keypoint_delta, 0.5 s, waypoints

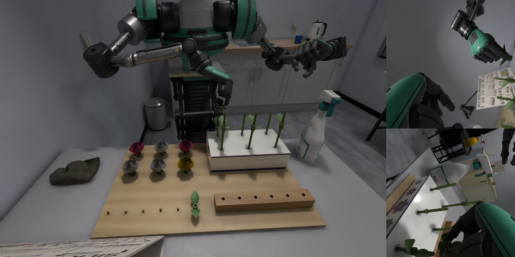R 93 279 577, 1 87 -49, 100 -3 -4, 3, tips 15 34 124, 17 58 125, 7 45 63, -10 42 56, -22 42 51. L 339 164 574, -44 45 -77, 83 53 -17, 10, tips 15 -29 124, 15 -65 125, 6 -43 74, -10 -40 66, -22 -39 59. Base. Camera 1272, -1 54 84, 100 3 0

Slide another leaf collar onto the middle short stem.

R586504500505500500496500500t501508498i501491497m500500500r500500500l500500500 L500500500496497501504502500t500500500i500500500m500500500r500500500l501500499 B500500500
